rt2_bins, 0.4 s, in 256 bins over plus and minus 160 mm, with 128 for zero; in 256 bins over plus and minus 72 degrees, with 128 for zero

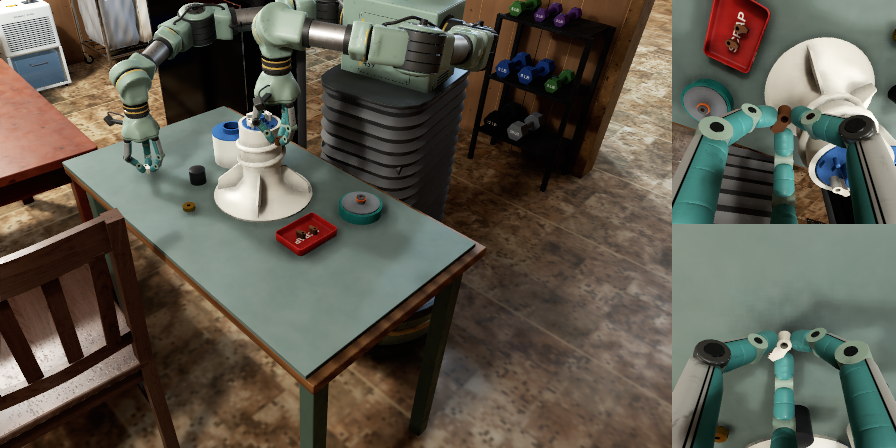R 595 -413 791, 0 0 -100, -97 24 0, 13, tips 0 -15 147, 13 7 147, -12 7 147. L 529 -18 978, 0 0 -100, 72 -70 0, 13, tips 0 15 146, 13 -8 147, -11 -7 146. Base. Camera 1353 663 1550, -67 -43 -61, -56 83 3

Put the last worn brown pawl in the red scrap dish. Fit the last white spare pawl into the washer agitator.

0 128 129 128 128 128 128 255 128 128 128 128 128 128 128 128 128 157 176 74 128 128 127 255 128 128 128 128 128 128 128 128 128 128 128 128
